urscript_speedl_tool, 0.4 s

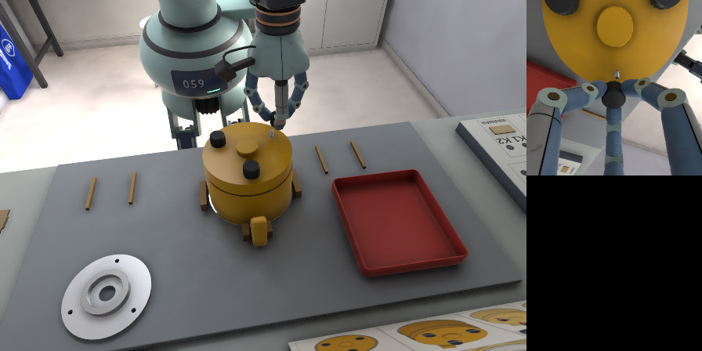R 15 349 450, 0 100 -1, -11 1 99, 20, tips 0 -18 146, 15 8 147, -17 9 146. Base. Camera 518, -2 74 67, 100 2 0

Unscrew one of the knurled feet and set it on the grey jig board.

speedl(in_tool([-0.131, 0.026, 0.074, 0.00, 0.00, 1.94]), a=5)
rq_move(245)
set_thumb([0.000, 0.006, -0.004])
set_index([-0.009, -0.006, -0.006])
set_middle([0.010, -0.006, -0.007])
set_base([0.000, 0.000, 0.000])
